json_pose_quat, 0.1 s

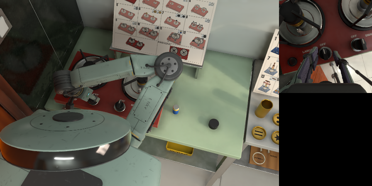R 460 238 871, 34 -4 -94, -12 -99 0, 46. Base. Camera 32 -237 1918, 43 24 -87, 41 -91 -5
{"arm": {"position": [0.460, 0.238, 0.871], "rotation": [0.010, 0.983, -0.061, 0.172], "gripper": 0.046}, "base": [0.000, 0.000, 0.000]}

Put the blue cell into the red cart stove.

{"arm": {"position": [0.467, 0.220, 0.906], "rotation": [0.017, 0.981, -0.097, 0.165], "gripper": 0.038}}
